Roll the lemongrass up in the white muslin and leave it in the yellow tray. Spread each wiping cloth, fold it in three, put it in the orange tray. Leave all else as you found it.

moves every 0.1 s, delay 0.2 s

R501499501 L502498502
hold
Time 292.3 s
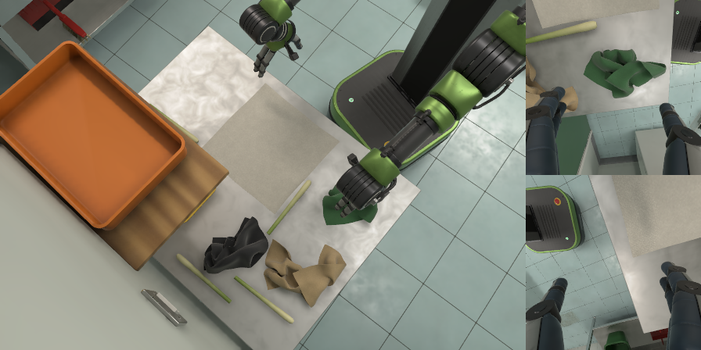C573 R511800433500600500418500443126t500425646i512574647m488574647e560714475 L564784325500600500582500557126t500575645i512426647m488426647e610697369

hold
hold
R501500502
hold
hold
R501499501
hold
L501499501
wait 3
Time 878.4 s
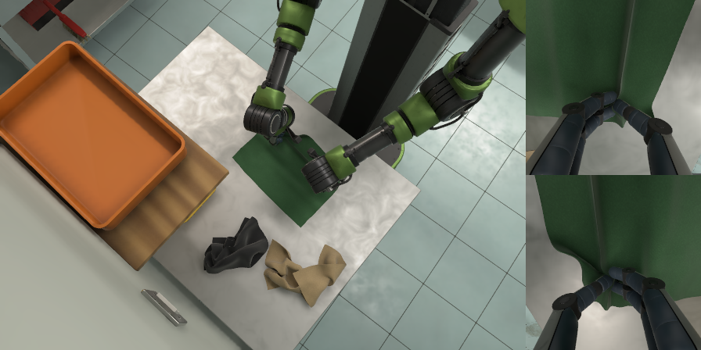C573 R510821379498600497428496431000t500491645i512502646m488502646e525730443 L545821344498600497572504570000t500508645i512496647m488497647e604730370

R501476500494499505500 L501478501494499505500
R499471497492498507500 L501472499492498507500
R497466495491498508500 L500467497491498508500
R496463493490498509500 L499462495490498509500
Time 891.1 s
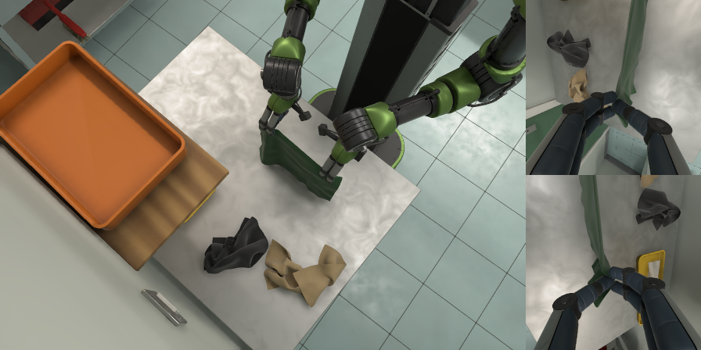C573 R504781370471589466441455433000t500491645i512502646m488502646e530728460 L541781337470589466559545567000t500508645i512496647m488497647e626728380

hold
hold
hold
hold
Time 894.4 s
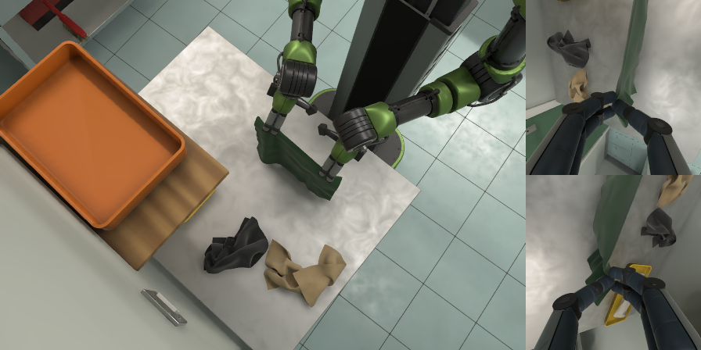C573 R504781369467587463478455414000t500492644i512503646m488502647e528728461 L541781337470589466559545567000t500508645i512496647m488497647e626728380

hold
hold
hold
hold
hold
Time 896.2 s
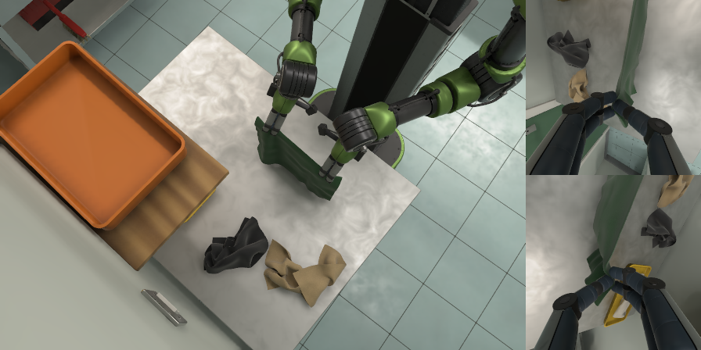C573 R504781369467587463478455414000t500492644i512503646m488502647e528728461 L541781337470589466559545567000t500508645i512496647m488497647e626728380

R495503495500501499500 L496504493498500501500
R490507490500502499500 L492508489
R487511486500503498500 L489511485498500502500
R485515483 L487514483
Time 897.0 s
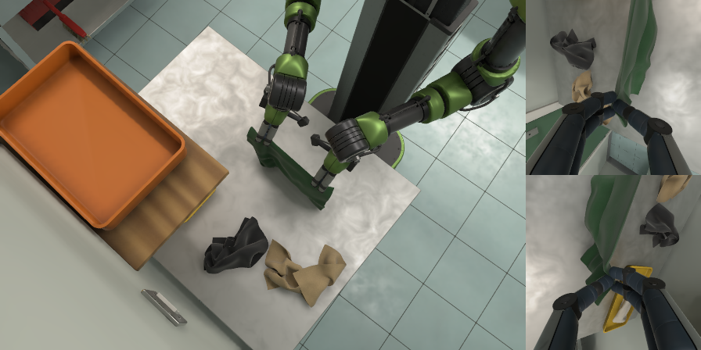C573 R498787362468588464475455414000t500492644i512503646m488502647e527729451 L535787330468588464558548566000t500508645i512496647m488497647e618729377

R485518484 L486518483501500499500
R486517486500500500500 L488517485
R488515487 L489515487
R489514488501500499500 L490514488
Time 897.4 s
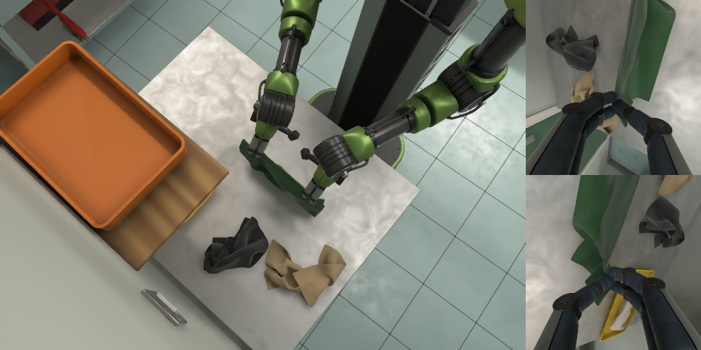C573 R492794356469588465474456414000t500492644i512503646m488502647e526730443 L529794324469588465559547566000t500508645i512496647m488497647e611730373

R490513489 L490513488500499499500
R489512489 L491513488
R490512490 L491512488
R491510491 L493510490
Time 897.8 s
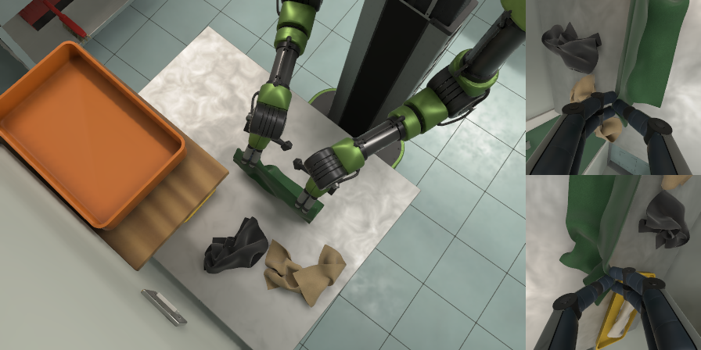C573 R489799352470589466474457413000t500492644i512503646m488502647e524729437 L526799319470589466559546567000t500508645i512496647m488497647e605730370

R494508494 L495507493
R497504497500500500500 L498504497500500500500
hold
hold
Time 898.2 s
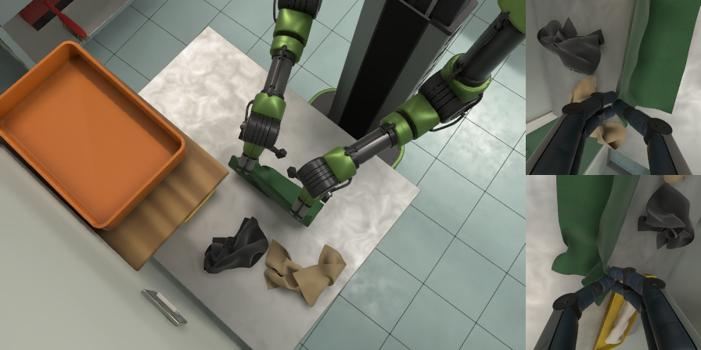C573 R486803348470589466474458413000t500492644i512503646m488502647e523729433 L523802316470589466559546567000t500508645i512496647m488497647e602729368

hold
hold
hold
hold
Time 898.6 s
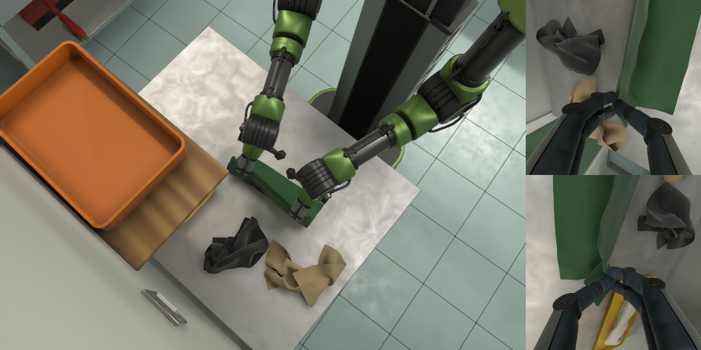C573 R486803348470589466474458413000t500492644i512503646m488502647e523729433 L523803316470589466559546567000t500508645i512496647m488497647e602729368

hold
hold
hold
hold
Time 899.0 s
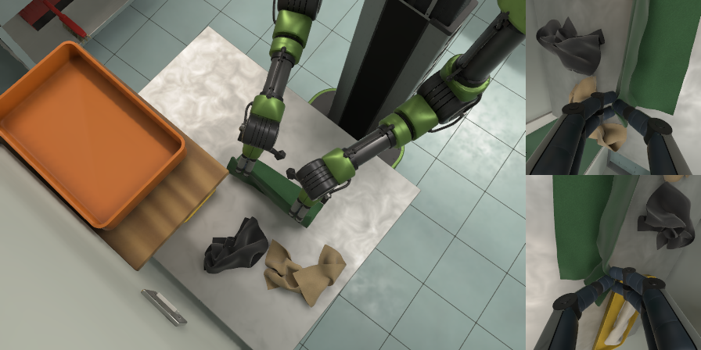C573 R486803348470589466474458413000t500492644i512503646m488502647e523729433 L523803316470589466559545567000t500508645i512496647m488497647e602729368

hold
hold
hold
hold
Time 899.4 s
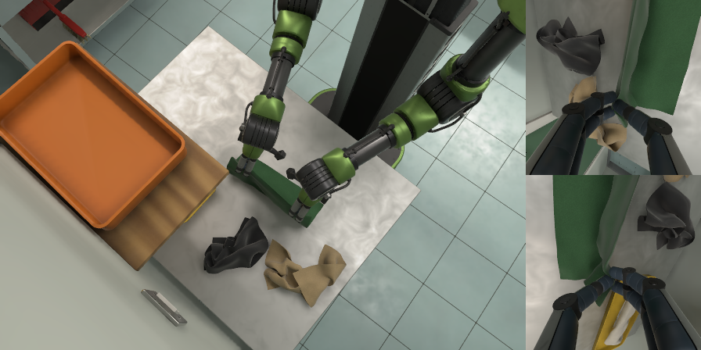C573 R486803348470589466474458413000t500492644i512503646m488502647e523729433 L523803316470589466559546567000t500508645i512496647m488497647e602729368

R501502503499501500500 L503501502
R503504505498501501500 L505504504499500501500
R506508509497502501500 L507508508498500502500
R508510511496503502500 L509510511496500503500
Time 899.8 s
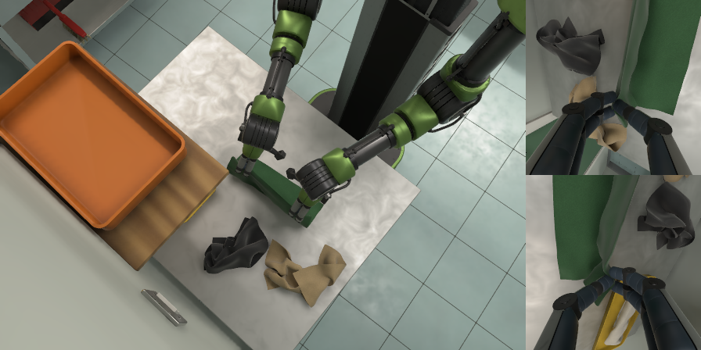C573 R486803348470589465473457414000t500492644i512503646m488502647e523729434 L523803316470589466559546567000t500508645i512496647m488497647e602729368

R509512512495504502500 L511512513495500504500
R510514512494504502500 L512513513495500504500
R510515513493504502500 L513515513495500504500
R510515513493504502500 L512515513495500504500
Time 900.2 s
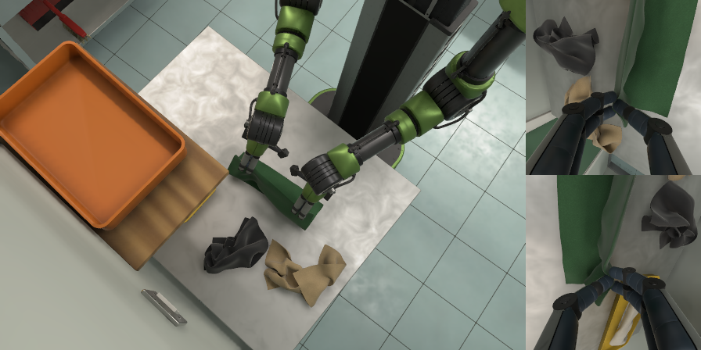C573 R488807351467587462471453417000t500492644i512503646m488502647e525729439 L525807319467586462557550565000t500508645i512496647m488497647e608730371

R510515513493504502500 L513516514495500504500
R510515513493504502500 L512515513495500505500
R510516512492505502500 L512516513495500505500
R510516512492505502500 L512515513495500505500
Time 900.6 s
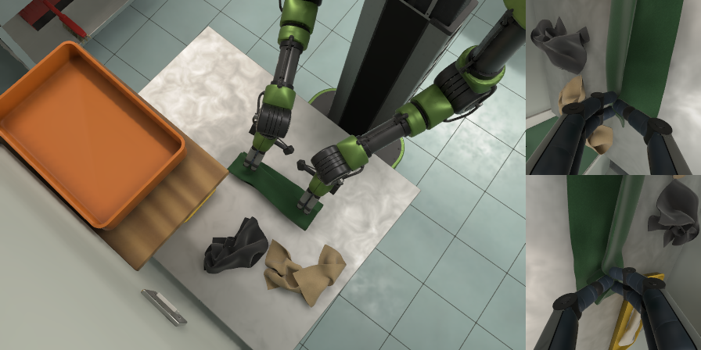C573 R491812355463582457469446422000t500492644i512503646m488502647e526730446 L529812323463582457554557562000t500508645i512496647m488497647e614730375

R510514512493504502500 L512514513495501504500
R510511512494504501500 L512512513496501504500
R509509511495503501500 L511509512496500503500
R508507511495503500500 L510507511497500502500
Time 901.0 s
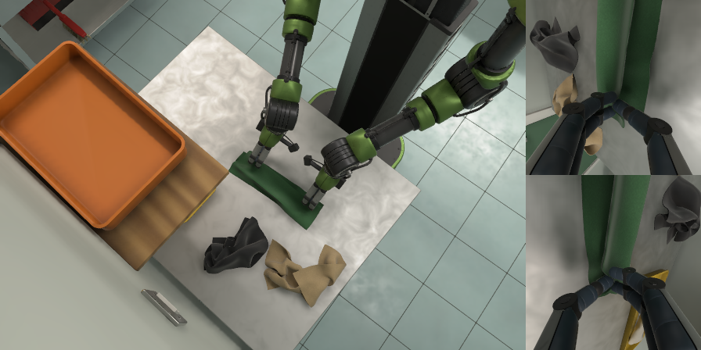C573 R494817359458578453467438429000t500492644i512503646m488502647e527729451 L533817327458578453551563558000t500508645i512496647m488497647e620729377

R507505508 L507504509498500502500
R505503507497501500500 L506503506
L503501504499500501500
hold
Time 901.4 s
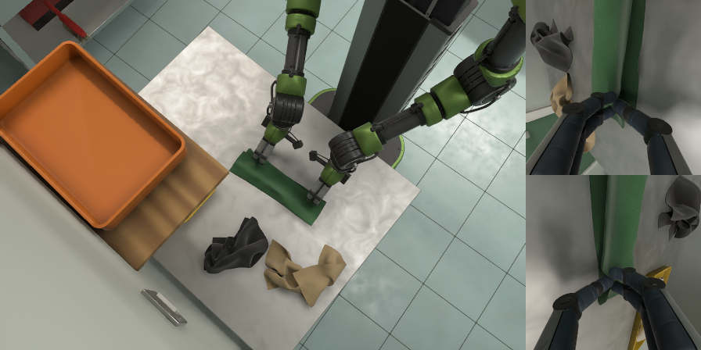C573 R497820362456575450465435433000t500492644i512503646m488502647e528729455 L536819331456575450549566556000t500508645i512496647m488497647e624728378

hold
hold
hold
hold
R501499501
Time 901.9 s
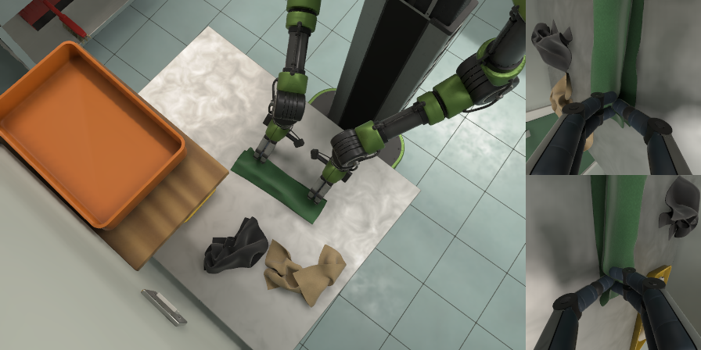C573 R498820362456574450465434434000t500492644i512503646m488502647e528729455 L536820331456574450549567556000t500508645i512496647m488497647e624728378

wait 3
R501498501t500523487i500483491m500481489 L501499501t500475485m500519489
R502498501t500515492i500492495m500490494 L501498501t500484491i500511493m500510494
R502497501t500498498i500508499m500507498 L502497502t500502498i500494498m500493499
R502497501t500486501i500514500m500516500 L502497502t500515500i500482500m500484500
R502497501t500483502i500520502m500520501 L502497502t500518501i500481500m500480500
R502497502m500516501 Lm500484501
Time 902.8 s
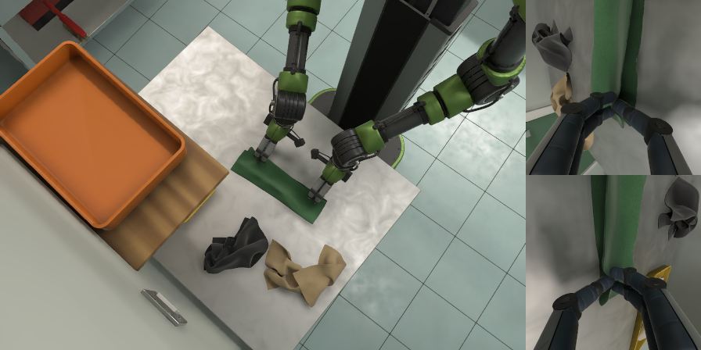C573 R498819362456574450465434434000t500491643i512506645m488506645e528729456 L537819332456574450549567556000t500508644i512494646m488494646e625728378

R502497502t500494501i500508501 L501497502t500506500i500494500m500492500
R502498502m500503500 L501497502t500501500
R502498502 L502497502
R502497501 L502497502
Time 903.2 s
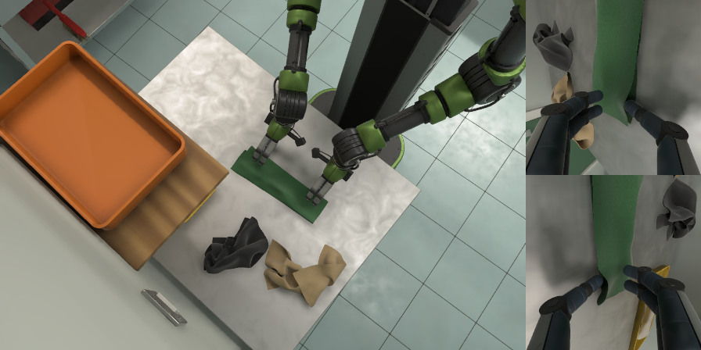C573 R499818363456574449465434434030t500476646i512523647m488523646e528729457 L537818332456574450549567556031t500525645i512477646m488477646e626728379

R502497501
R503497502m500499500 L502497502
R505496505 L504496504
R506495507 L506495507
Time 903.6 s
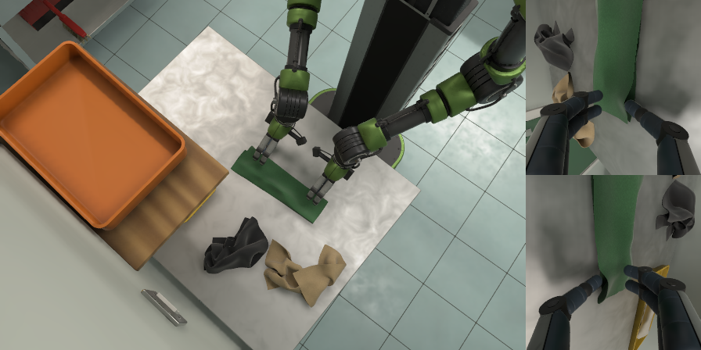C573 R499818363456574450465434434031t500476646i512523647m488524647e528729457 L537818333456575450549567556031t500525645i512477646m488477646e626728379

R506493507501503497500 L506493508503497500500
R504491505501506494500 L505491506506495500500
R502488503502509490500 L502487502510492500500
R500486501502510488500 L501486500513489500500
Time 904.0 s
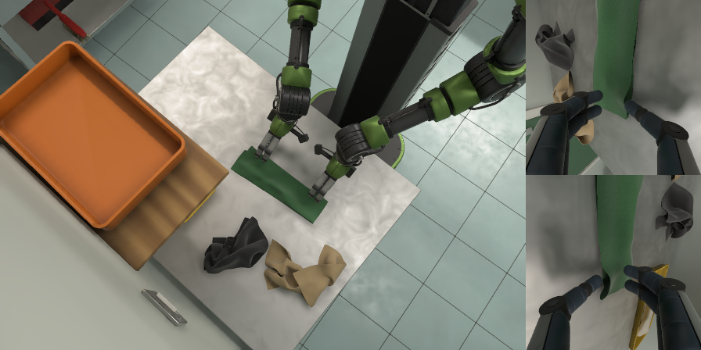C573 R501816365457575451462435434030t500476646i512523647m488523647e528729460 L539816334457575450548566558030t500525645i512477646m488477646e629727380

R498483499503511486500 L499483497514488499500
R497482499503512486500 L499482497514488499500
R496484499502510489500 L499484497511490499500
R497488499501507492500 L500488498508493500500
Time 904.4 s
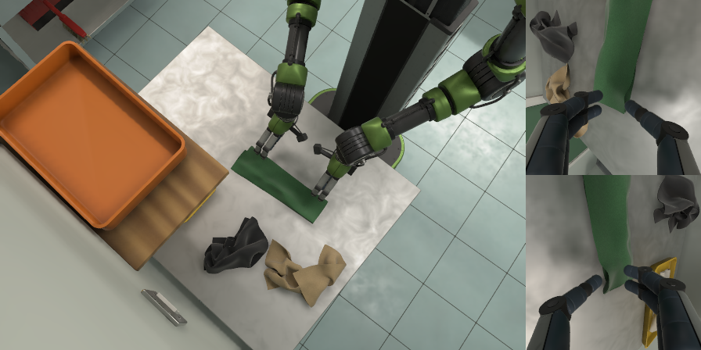C573 R501811365462583458446444438030t500476646i512523647m488523647e529729458 L540811334463583457540556573030t500525645i512477646m488477646e626728381

R499492499501504495500 L500493499505496500500
R500496500
L500498500
hold
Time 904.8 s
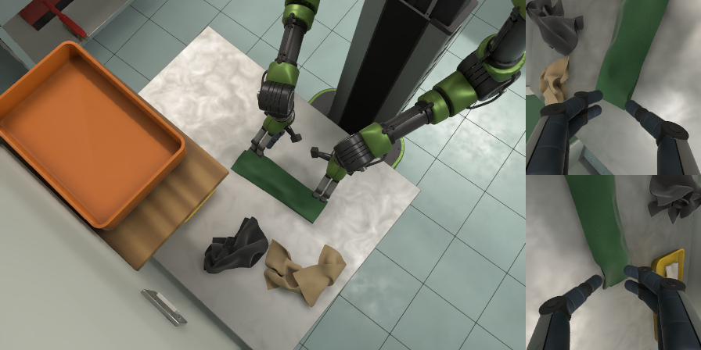C573 R500807365467587462435450442030t500476646i512523647m488523647e529729456 L539807334467587463534548581030t500525645i512477646m488477646e625728381

hold
R499500499500504499500t500495500i500506500m500506500 L499500499501497500500t500505500i500494500m500495500
R497500498500508498500 L497500498503492500500
R495500495500513495500 L495500497505487500500
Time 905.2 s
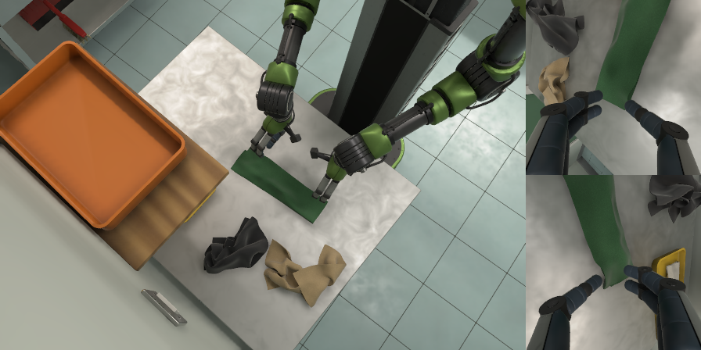C573 R500807365468587463434451443032t500475646i512524647m488524647e529729456 L539807333467587463534548581032t500525645i512476646m488476646e624728381

R494500494501517493500 L494500496507483500500i500498500
R493500492501520492500 L493501495508481500500
R492501493501521492500 L493502494508479500500
R493502493501521492500 L493502494508479500500
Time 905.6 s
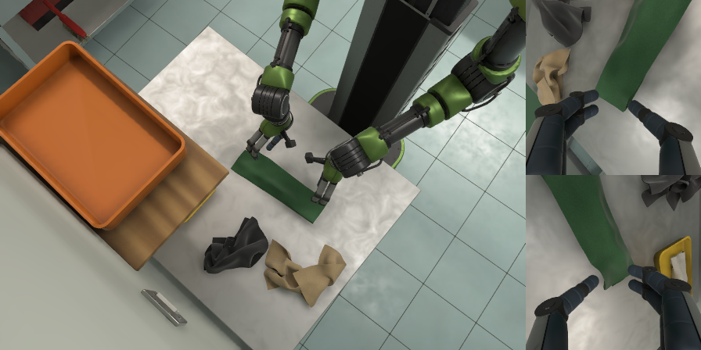C573 R498807363467590470422456456041t500471646i512529647m488529647e528729452 L537807332474590464518541589041t500529645i512471646m488472646e620729379

R493502494501521492500 L493502495508479500500
R494503494500521492500 L493502496508480501500
R494503494500521492500 L494503496508480501500
R494504495501520492500 L495504496508480500500
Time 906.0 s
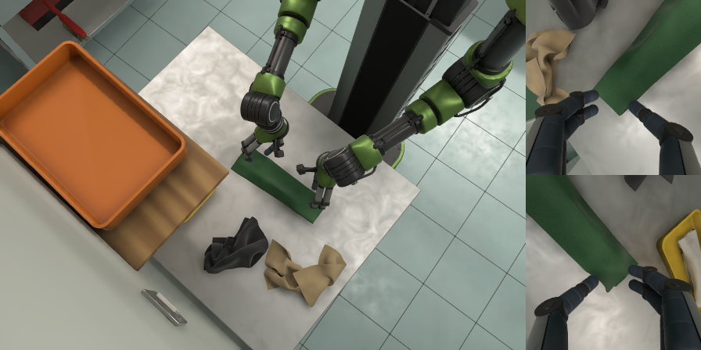C573 R495808361470593479409465477041t500471646i512529647m488529647e527730446 L535808330483593467495532595041t500529645i512471646m488472646e616729376

R494504495501520492500 L495504496508479500500
R494505496501521492500 L495505496508479500500
R495505495500521492500 L496505497509479501500
R496505496500521491500 L496505497508479501500
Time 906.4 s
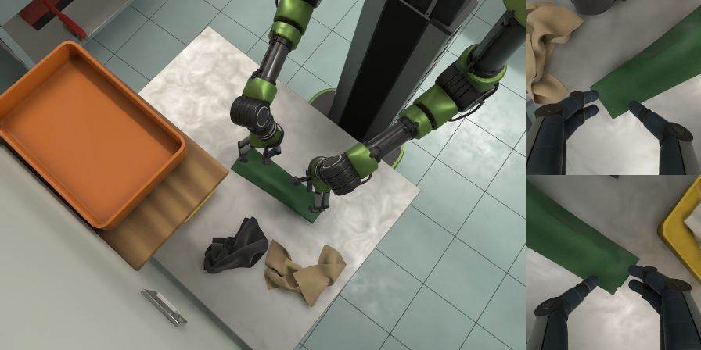C573 R493810359475596487403474500041t500471646i512529647m488529647e525730442 L533810329491596474471523593041t500529645i512471646m488472646e612730374

R497505497501521491500 L496505497508480501500
R496505497501521492500 L497506497508480500500
R497506498501521492500 L497506498508480500500
R497507498500521492500 L498507498508479500500
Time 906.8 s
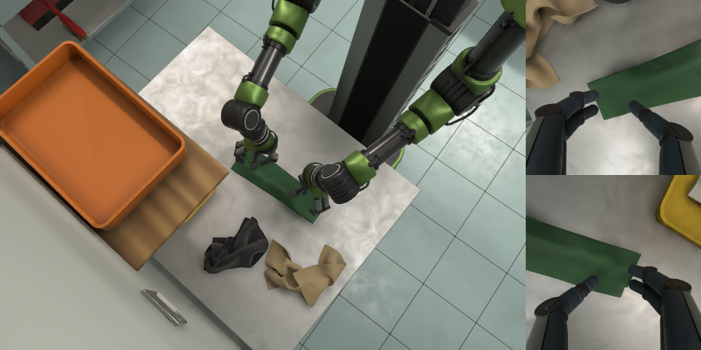C573 R492812358482598493404484525041t500471646i512529647m488529647e523729439 L532812327496598482449514585041t500529645i512471646m488472646e609730372

R498507499500521492500 L499507499508479501500
R498507499501521492500 L499507499508479501500
R499507500501519492500 L500508499508481500500
R499509500501515494500 L500509499506485500500
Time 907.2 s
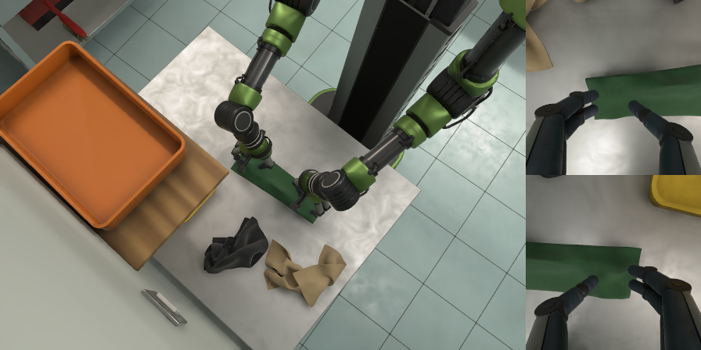C573 R491815357491600498413493548041t500471646i512529647m488529647e522729437 L531815327499600491429506570041t500529645i512471646m488472646e607730371

R500511500501509496500 L500511500504491499500
R500512500501504497500 L500512501503496499500
R500512500501502498500 L501512501
R500511501 L501510500501500499500
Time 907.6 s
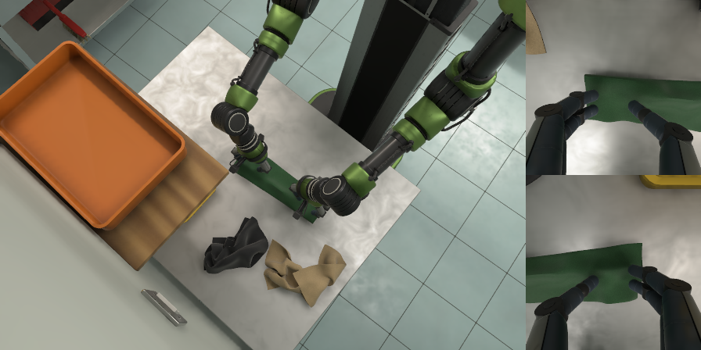C573 R491819357497600500420498560041t500471646i512529647m488529647e520729435 L531819327501600497420502560041t500529645i512471646m488472646e605730369

R501508501501500500500 L500507500
R501504501 L500504501
hold
hold
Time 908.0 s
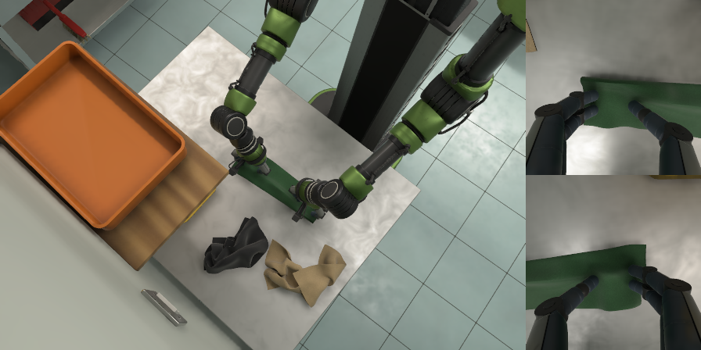C573 R490822357498600501420498560041t500471646i512529647m488529647e519729433 L531822327502600498420502560041t500529645i512471646m488472646e604729368

Rt500499500
Lm500500501
hold
Rt500505500i500495500m500495500 Lt500495500i500505500m500504500
R502500500 L500500502m500505500
R503500499t500505500i500495500m500495500 L499500502t500495500m500505500
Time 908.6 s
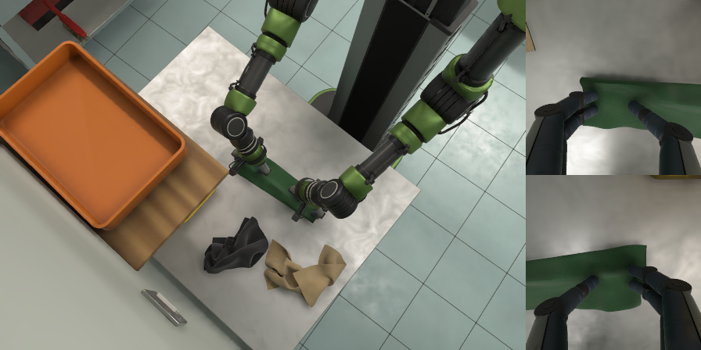C573 R490822357498600501420498560040t500472646i512528647m488528647e519729433 L531822327502600498420503560039t500529645i512472646m488472647e604729368

R504501498t500505500i500495500m500495500 L498500503t500495500i500505500m500505500
Rt500505500i500495500m500495500 L497500503t500495500m500505500
R503500499t500505500i500495500m500495500 L497500503t500495500i500505500m500505500
R504500499t500505500i500494500m500495500 L497500502t500495500i500505500m500505500
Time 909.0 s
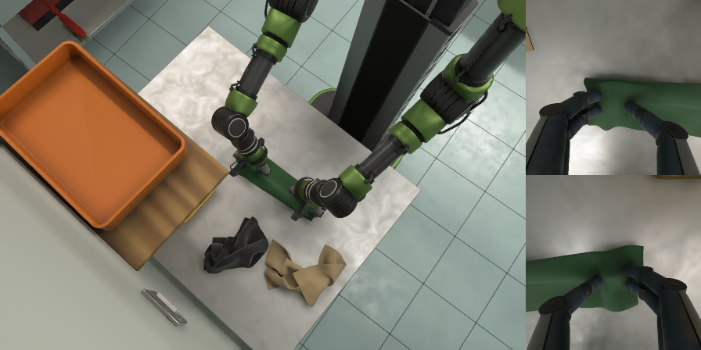C573 R491822356498600501420498560028t500477646i512522647m488522647e519729433 L530822327502600498420503560028t500523646i512478646m488478647e604729368

R504501499t500505500i500494500m500495500 L497500502t500495500m500505500
R504501499t500506500i500494500m500495500 L497500502t500494500i500505500m500505500
R504501499t500506500i500494500m500495500 L497501503t500494500i500505500m500505500
R504501499t500506499i500493499m500494499 L497501503t500493499i500505500m500505500
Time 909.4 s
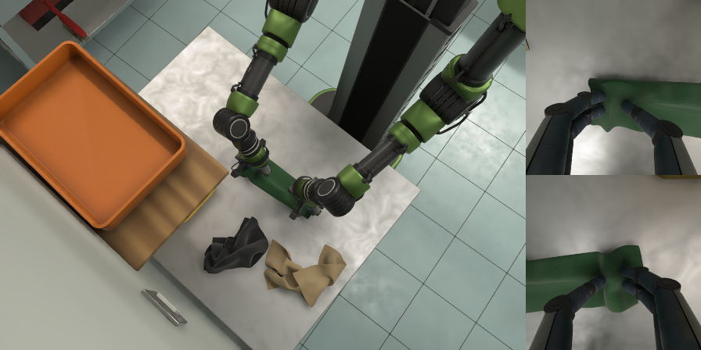C573 R492822355498600501420498560019t500482646i512518647m488518647e519729433 L529822328502600498420503560019t500518646i512482646m488483647e603729367

R504501499t500501500i500492499m500494500 L498501503t500493499i500505500m500506500
R503501499i500495499m500494500 L498501502t500493499i500505500m500505500
Rt500500499i500498499m500494500 Lt500494500i500505500m500505500
Rm500493499 Lt500494500i500505500m500505500
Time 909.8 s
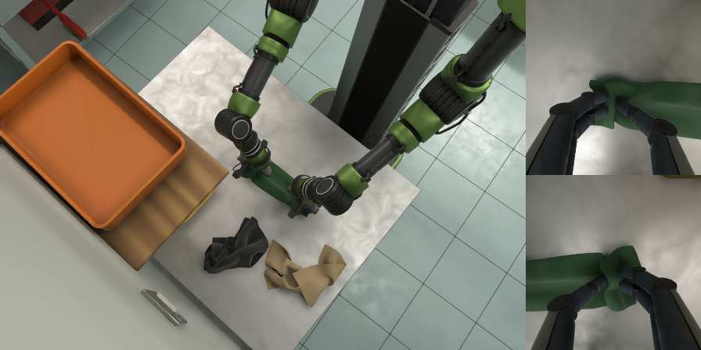C573 R493822355498600501420497560014t500483646i512515648m488513647e519729432 L528822329502600498420503560007t500512646i512487647m488488647e603729367

Rm500493499 Lt500494500i500505500m500505500
Rm500493499 Lt500498499i500506500m500506500
Rm500494500 Lt500495498i500503499m500503499
Rm500494500 Lt500485493i500510495m500510495
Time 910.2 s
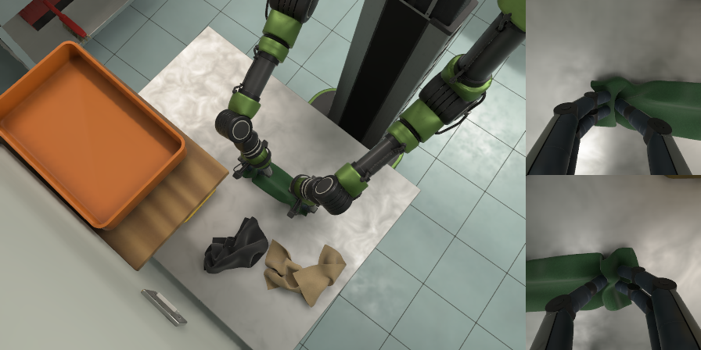C573 R493822354498600501420497560011t500483646i512514647m488507647e519729432 L528822329502600498420503560004t500510647i512489648m488490648e603729367

Rm500494500 Lt500476488i500516492m500516492
Rt500509496i500492497m500493496 Lt500471483i500521489m500521489
Rt500519492i500485494m500487492 Li500521490
Rt500526487i500480491m500482489 L501501501t500473484
